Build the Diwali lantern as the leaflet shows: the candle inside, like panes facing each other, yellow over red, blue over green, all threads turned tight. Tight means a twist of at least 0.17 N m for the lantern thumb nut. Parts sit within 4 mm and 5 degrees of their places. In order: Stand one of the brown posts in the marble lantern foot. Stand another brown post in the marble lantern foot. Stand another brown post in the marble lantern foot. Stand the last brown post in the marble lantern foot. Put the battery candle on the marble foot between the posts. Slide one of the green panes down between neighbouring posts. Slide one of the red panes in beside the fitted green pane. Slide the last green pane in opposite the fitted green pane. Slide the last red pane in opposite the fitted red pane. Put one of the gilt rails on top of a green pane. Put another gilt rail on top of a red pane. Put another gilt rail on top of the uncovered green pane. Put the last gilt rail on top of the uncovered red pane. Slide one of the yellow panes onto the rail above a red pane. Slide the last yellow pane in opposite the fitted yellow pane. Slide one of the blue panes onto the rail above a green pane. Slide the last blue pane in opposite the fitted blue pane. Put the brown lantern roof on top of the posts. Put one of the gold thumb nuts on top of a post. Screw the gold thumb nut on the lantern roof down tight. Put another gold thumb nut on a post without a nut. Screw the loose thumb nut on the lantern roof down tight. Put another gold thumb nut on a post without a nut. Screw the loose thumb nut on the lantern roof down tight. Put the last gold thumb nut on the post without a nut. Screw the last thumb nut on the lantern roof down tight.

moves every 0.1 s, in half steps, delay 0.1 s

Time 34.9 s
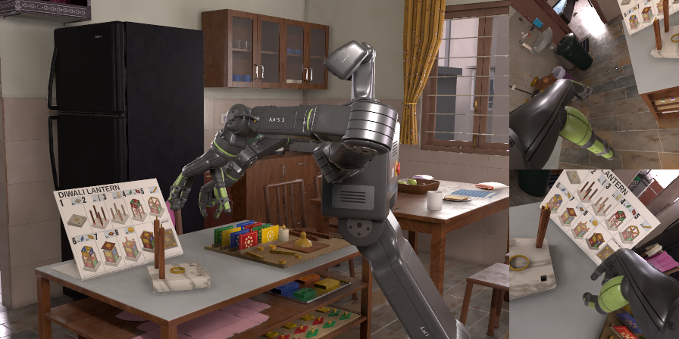C507 R466600726495600495412497548014t515527624i515568626m506543573r490541566l478539560e543531766 L470566577500600500594500467096t515512623i521394624m504394625r487393622l472396602e552518521

R574526616500548497500e575512537
R576524614502546497500e575514532
R577522612501546496500e576514528
R574522613500548497500e571512522 Le500492500
R573522614501548498500e569514518
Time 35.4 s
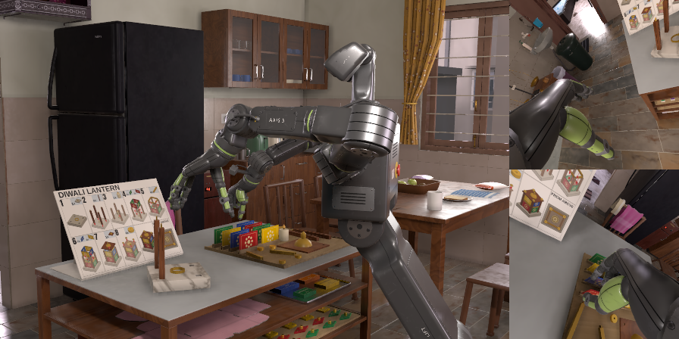C507 R486607757495600497441500581014t515527624i515568626m506543574r490540566l478539560e564535776 L471566577500600500594500467096t515512623i521394624m504394625r487393622l472396602e552519521

R571522613501546498500e565512512
R572526612500546497500e560512509
R574522613500548497500e551508505
R574522613501548498500
R572522612501546498500
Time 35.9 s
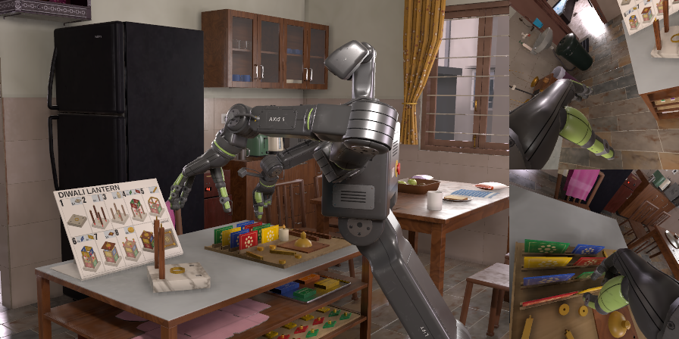C507 R505613788496600498483501598014t515527624i515568626m506543574r490540566l478539560e581538780 L471566577500600500594500467096t515512623i521394624m504394625r487393622l472396602e552518521

R572522612501546496500
R572522612500548497500
R572522612501548498500
R572522612501546498500e496504502
R572522612501546498500e483504500
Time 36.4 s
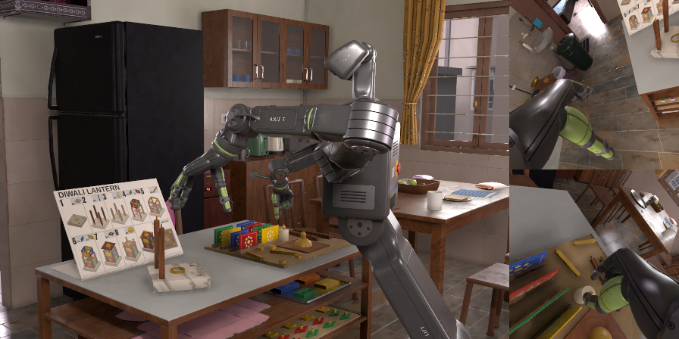C507 R525620819497600499527502596014t515527624i515568626m506543574r490540566l478539560e589541780 L471566577500600500594500467096t515512623i521394624m504394625r487393622l472396602e552518521

R571520610502546497500e471510499
R568522604502544497500e457518498
R560522595501540498500
R539528563501526498500
R518536530501512498500
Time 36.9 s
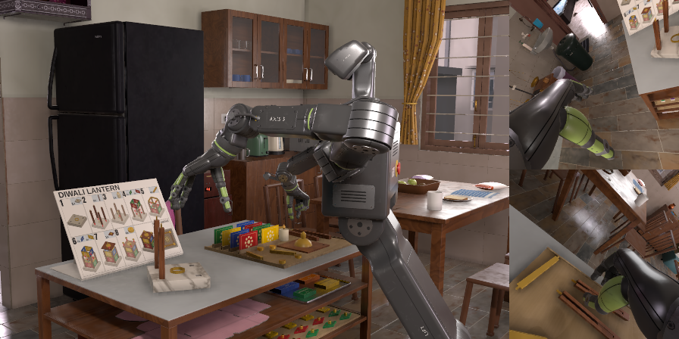C507 R543627847498600499563501578014t515527624i515568626m506543574r490540566l478539560e580545779 L471566578500600500594500467096t515512623i521394624m504394625r487393622l472396602e552518521

R504524508503504500500
hold
R501498498
R501498498500500500500
hold
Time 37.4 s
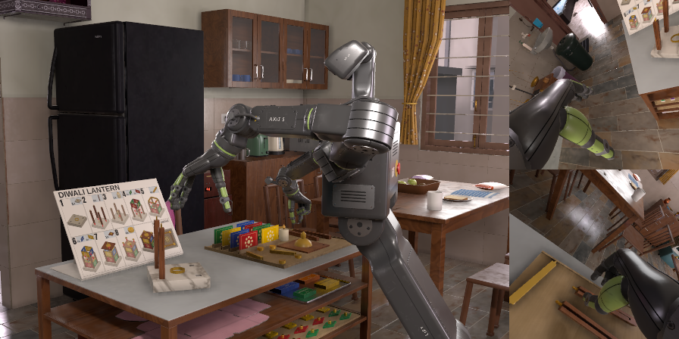C507 R544632850499600500565501576014t515527624i515568626m506543574r490540566l478539560e574549778 L471566577500600500594500467096t515512623i521394624m504394625r487393622l472396602e552518521

hold
R501508498
R502518497
R502524497
R500526497
R498524499
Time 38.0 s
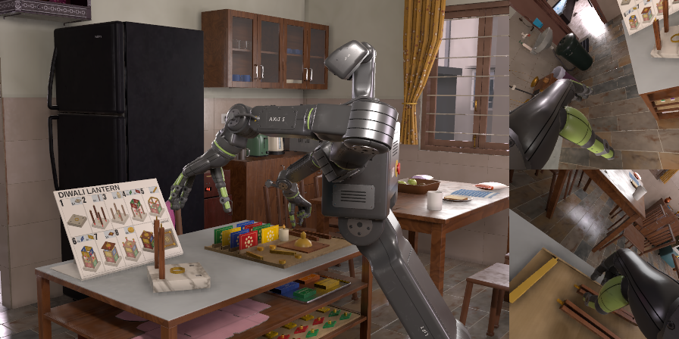C507 R544636849499600500565501576014t515527624i515568626m506543574r490540566l478539560e573552778 L471566578500600500594500467096t515512623i521394624m504394625r487393622l472396602e552518521

R501522498
R501512498
R501502498
hold
hold
hold
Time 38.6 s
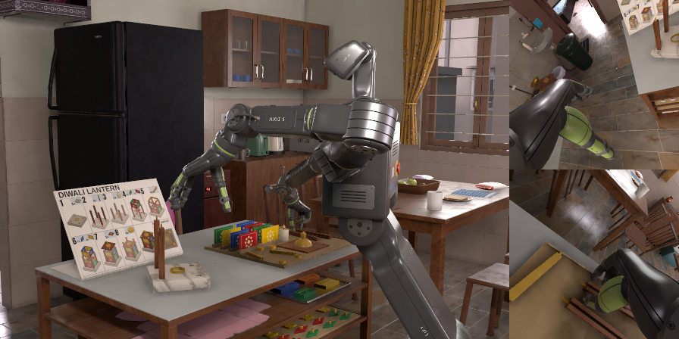C507 R544641849499600500565501576014t515527624i515568626m506543574r490540566l478539560e570555777 L471566578500600500594500467096t515512623i521394624m504394625r487393622l472396602e552518521

hold
hold
R500496497
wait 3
Rt500504500i500494500
hold
Rt500504500i501494500
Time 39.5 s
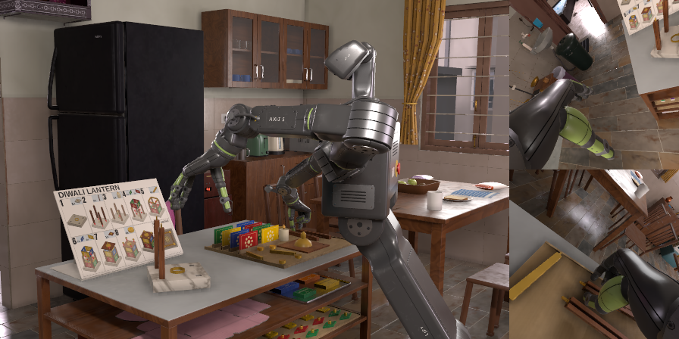C507 R544640849499600500565501576011t515528624i515565626m506543574r490540566l478539560e570555777 L471566578500600500594500467096t515512623i521394624m504394625r487393622l472396602e552518521

Rt500504500i501494500
Ri501494500
Rt499504500i500494500
R500498500t500502499i500496498
Rt500504499i500495498m500500498r500501498l500500498
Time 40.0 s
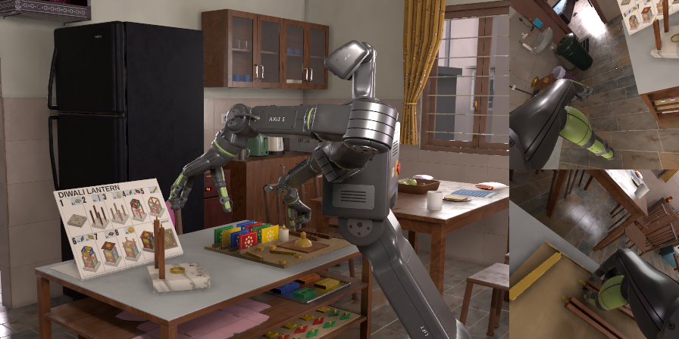C507 R544640849499600500565501576005t515531625i516559627m506543574r490540566l478539560e570555777 L471566577500600500594500467096t515512623i521394624m504394625r487393622l472396602e552518521

R501490498i501496498m500500497r500500497
R501472498l501500497
R501448498m500500497r500500497
R500428497
R501416498m500500498l500501498e535452510
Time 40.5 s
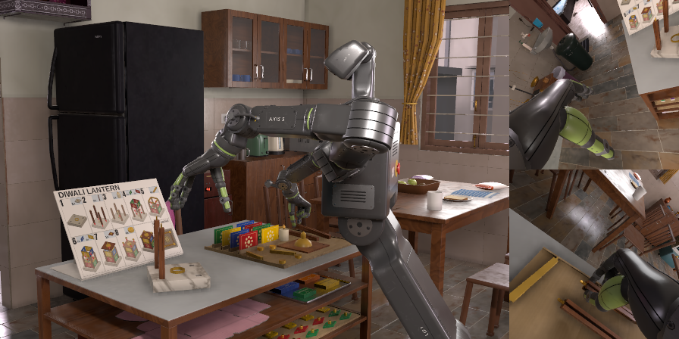C507 R544633849499600500565501576005t515531624i516559625m507543570r491540562l479539556e573551778 L471566578500600500594500467096t515512623i521394624m504394625r487393622l472396602e552518521

R501412498e531452508
R501410498
R501410498
R500412500
R498414499
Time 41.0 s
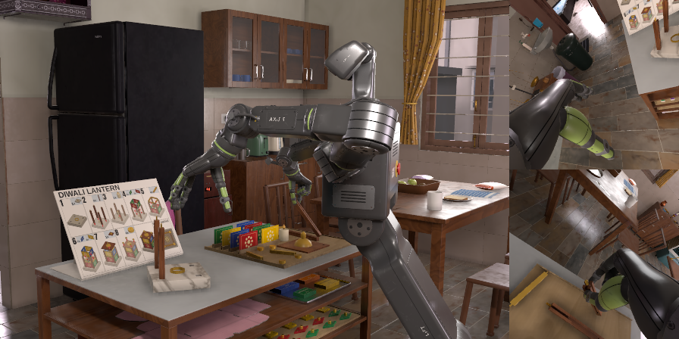C507 R544609849499600500565501576005t515531624i516559625m507543569r491540561l479540555e583540780 L471566578500600500594500467096t515512623i521394624m504394625r487393622l472396602e552518521

R500422497
R501440498
R500462500
R498482499
Rt501505498i500497499m500500499r499501499
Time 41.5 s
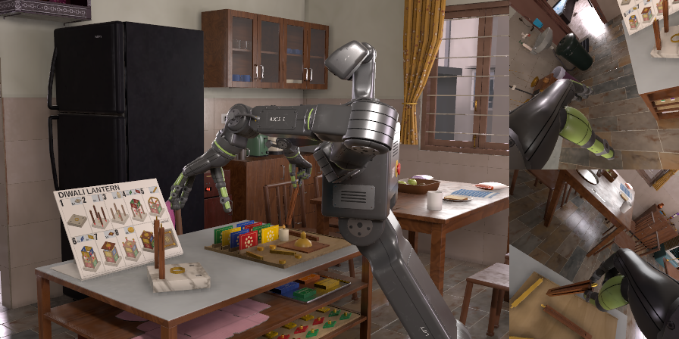C507 R544593849499600500565501576004t515531624i516558625m507543569r491540561l479540555e587536780 L471566577500600500594500467096t515512623i521394624m504394625r487393622l472396602e552518521

hold
R501498498
R497490493500498500500t501507498i501493498
R491472486500492500500t502512497i502488496m500501498r500501499l500500499
R474460464500480500500t502515496i503485495m500500497r500501498l500501498
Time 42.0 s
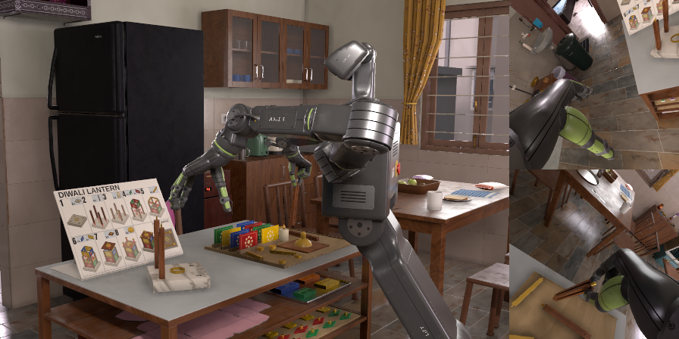C507 R544592848499600500564501577004t516532624i516559625m507543568r490541560l479540555e587536780 L471566578500600500594500467096t515512623i521394624m504394625r487393622l472396602e552518521

R452458430499462502500m500500497r500501497
R435460406499446502500t501515495m500500497l500501498
R429460394500440503500r500501498l500501498
R424464390499438502500i501485494m500501498r500501498e520496497
R422468389499436502500e507490497
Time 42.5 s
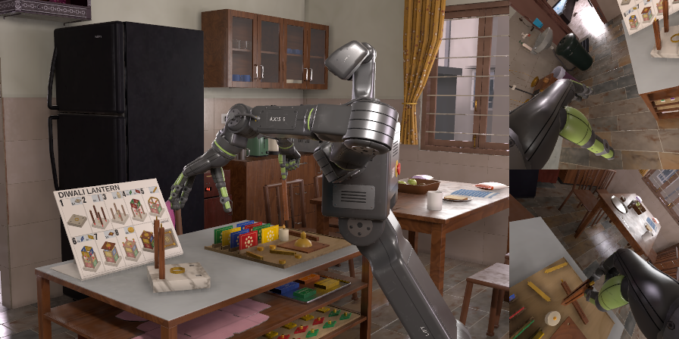C507 R529581827497600500526500597003t515533624i517559626m507544564r490543557l478542552e596536779 L471566577500600500594500467096t515512623i521394624m504394625r487393622l472396602e552518521

R419474390499436502500
R420480388499436502500
R420484388499436502500
R419490390498436503500
R418494389496434502500
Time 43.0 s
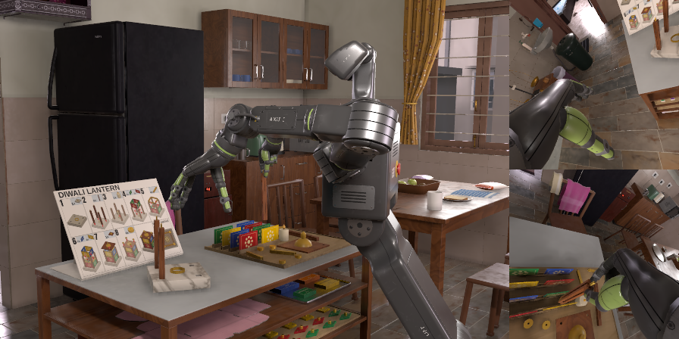C507 R507575797497600500467499594004t515533624i516558625m507545563r490543556l478542551e595533779 L471566577500600500594500467096t515512623i521394624m504394625r487393622l472396602e552518521

R419500387497434500500e456476500
R420506388499436502500
R420510388498436503500
R420516388498436503500
R419520390498436503500
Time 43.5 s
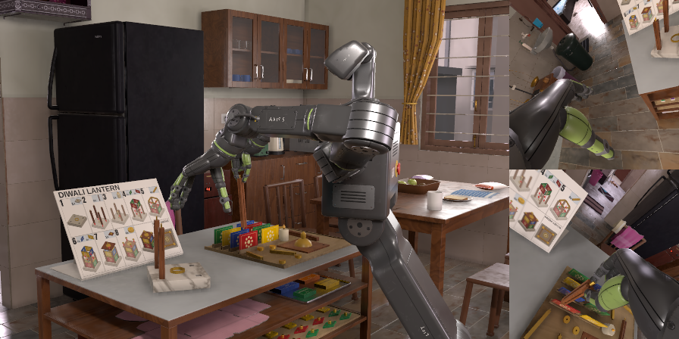C507 R485577766497600497419499559004t515533624i516558625m507545563r490543556l478542551e582529779 L471566577500600500594500467096t515512623i521394624m504394625r487393622l472396602e552518521

R421526394498438503500e422490485
R426528397498440503500
R437524413498448503500
R453518436499462502500
R473512463500478503500
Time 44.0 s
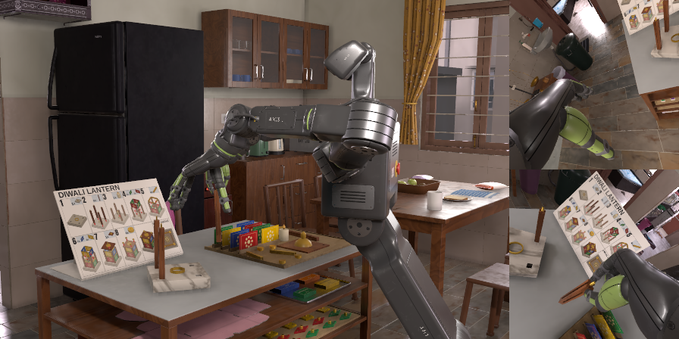C507 R466583740498600495400498509004t515533624i516558625m507545563r490543556l478542551e562527775 L470566577500600500594500467096t515512623i521394624m504394625r487393622l472396602e552518521

R489504485
R500500497499498502500
hold
hold
hold
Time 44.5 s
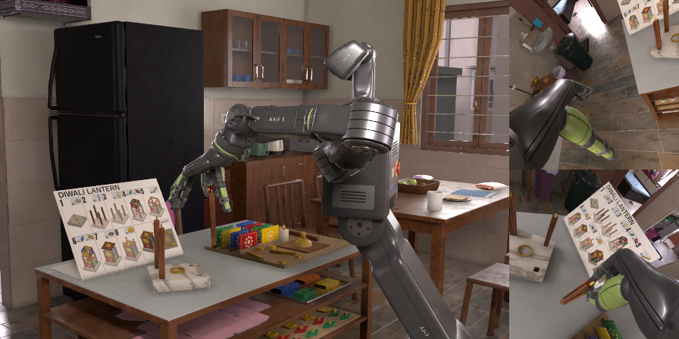C507 R464584736497600495400497502004t515533624i516558625m507545563r490543556l478542551e557528773 L471566577500600500594500467096t515512623i521394624m504394625r487393622l472396602e552518521

hold
R503498502
hold
R504498501
hold
hold
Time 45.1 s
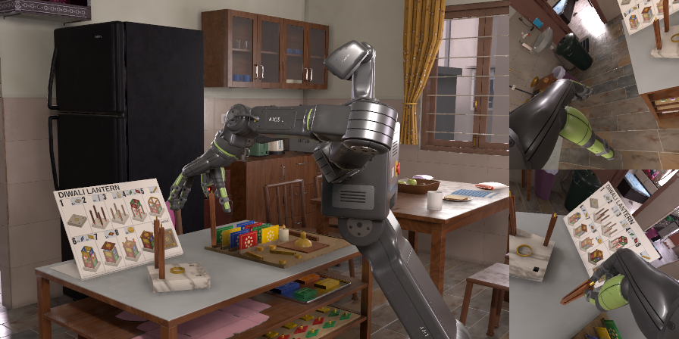C507 R464584737497600495400497503004t515533624i516558625m507545563r490543556l478542551e557528773 L470566577500600500594500467096t515512623i521394624m504394625r487393622l472396602e552518521

B500500501
B499498509
B497494524
B495489541
B493485554
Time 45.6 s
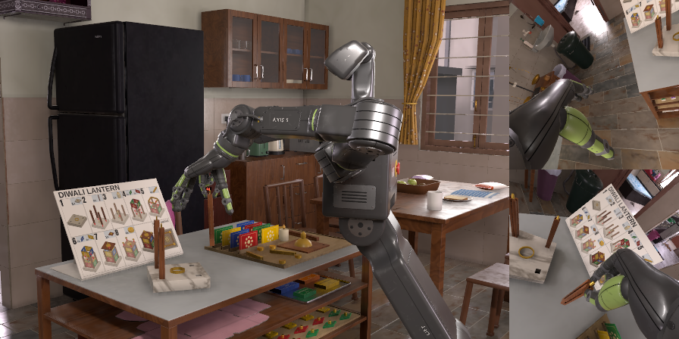C507 R461585733498600495400498499004t515533624i516558625m507545563r490543556l478542551e554528774 L473566574500600500595500470096t515512623i521394624m504394625r487393622l472396602e557518521

R505498504 B492483561
B492484562
B493485557
B494488545
B496492529
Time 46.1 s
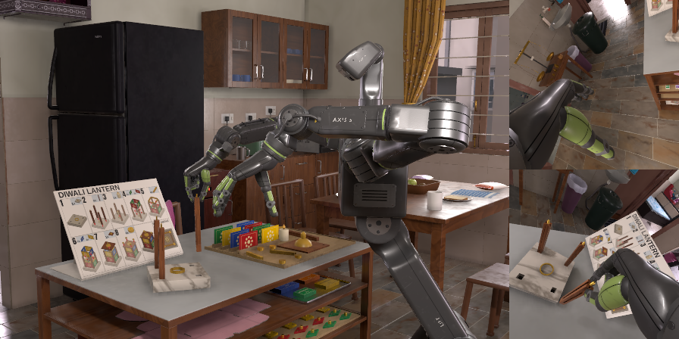C507 R452584714498600494403497478004t515533624i516558625m507545563r490543556l478542551e533528772 L498566561500600500600500491096t515512623i521394624m504394625r487393622l472396602e591518526

B499497512
hold
hold
hold
hold
